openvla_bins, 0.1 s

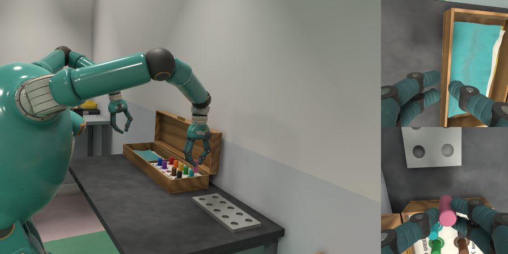R 23 128 1296, -6 98 21, -88 5 -48, 10, tips 0 -13 145, 12 15 146, -12 14 147. L -320 11 1650, 17 94 31, 86 -29 41, 8, tips 0 13 145, 12 -13 147, -12 -12 147. Base. Camera 508, 6 -98 -19

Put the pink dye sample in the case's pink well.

121 126 137 128 128 128 0 128 128 128 128 128 128 128 128 128 128 128 128 128 128 128 17 128 128 128 128 128 128 128 128 128 128 128 128
